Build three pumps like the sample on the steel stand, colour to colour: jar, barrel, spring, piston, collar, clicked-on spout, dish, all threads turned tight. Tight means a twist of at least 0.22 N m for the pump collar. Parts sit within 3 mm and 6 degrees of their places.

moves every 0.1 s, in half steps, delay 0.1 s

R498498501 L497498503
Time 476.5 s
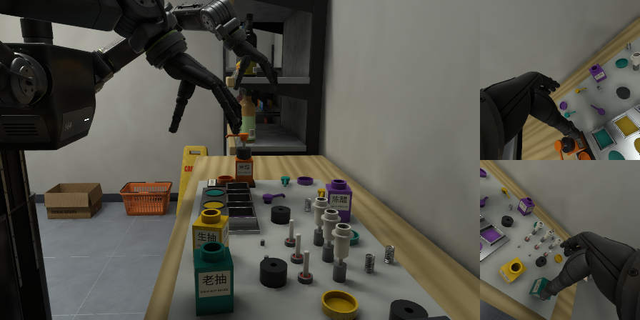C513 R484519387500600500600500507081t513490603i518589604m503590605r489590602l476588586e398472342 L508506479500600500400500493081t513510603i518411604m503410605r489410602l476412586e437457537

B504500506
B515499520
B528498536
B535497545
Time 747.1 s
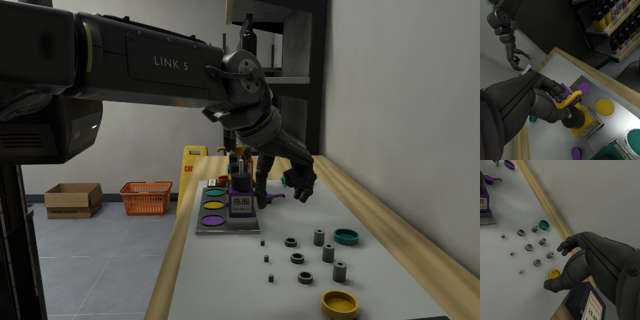C513 R515545374500600500588500548059t513503604i520575605m505575605r492533555l482532550e439493313 L494543462500600500508500600016t513475604i520446605m506446605r492466555l482467550e449493539

hold
L498500501
hold
L494498500
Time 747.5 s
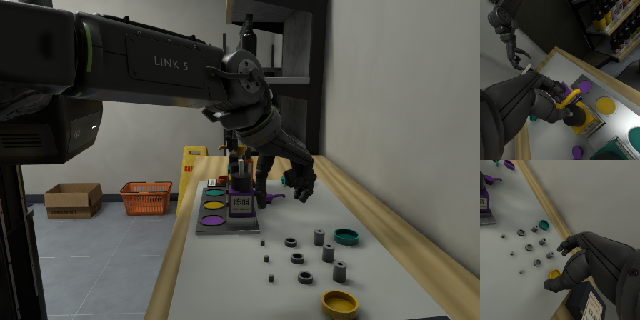C513 R515545374500600500588500548059t513503604i520575605m505575605r492533555l483532550e439493313 L495543463500600500508500600016t513475604i520446605m506446605r492466555l482467550e449493539

hold
L493498502
L493500502
L491500502
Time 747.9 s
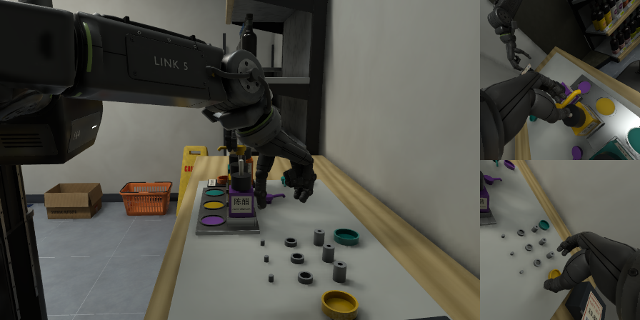C513 R515545374500600500588500548059t513503604i520575605m505575605r492533555l483532550e439493313 L494543463500600500508500600016t513475604i520446605m506446605r492466555l482467550e448493540

L492498500
L492494500
L492486500
L494478500
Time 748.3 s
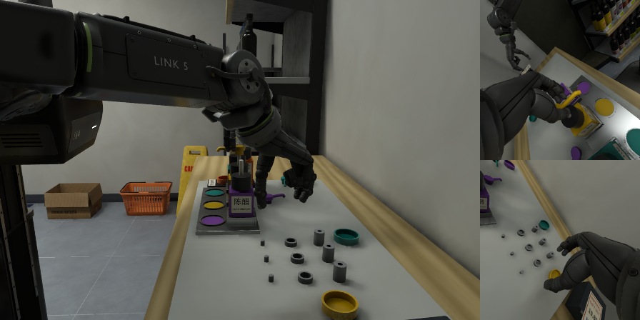C513 R515545374500600500588500548059t513503604i520575605m505575605r492533555l483532550e439493313 L493542462500600500508500600016t513475604i520446605m506446605r492466555l482467550e448493540

L494472500
L496478501
hold
hold
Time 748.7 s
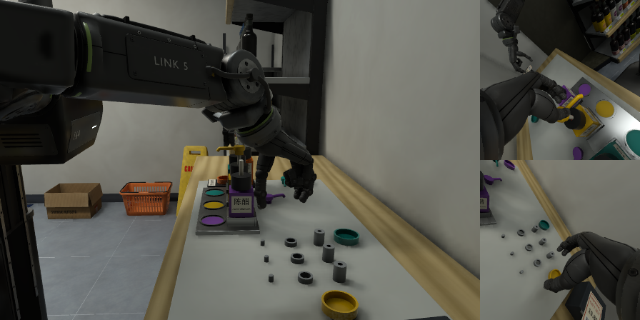C513 R515545374500600500588500548059t513503604i520575605m505575605r492533555l483532550e439493313 L492538462500600500508500600016t513475604i520446605m506446605r492466555l482467550e447492540

L498498501
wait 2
L507484506500502500500t500506500i500494500m500494500
L520470511t500511500i500489500m500489500
L548466523500504500500t500512500i500488500m500488500
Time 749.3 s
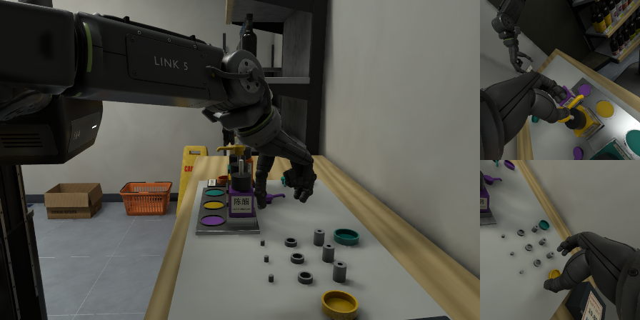C513 R515545374500600500588500548059t513503604i520575605m505575605r492533555l483532550e439493313 L493537463500600500508500600021t513477604i520444605m506444605r492466555l482467550e448491540

L574478534500506500500e527496470
L594502544500506500500
L599530547501506498500
L582568540501506498500
